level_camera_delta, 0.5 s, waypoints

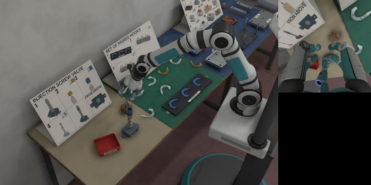R -64 1328 1273, -36 93 8, 75 34 -57, 43, tips 0 -30 146, 28 -9 147, 17 24 146, -17 24 146, -28 -9 146. Base. Camera 1512, 0 72 70, 100 0 0

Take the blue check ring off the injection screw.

R510450420494495478501i500500500m501500499r499501499l500499499 B500500500
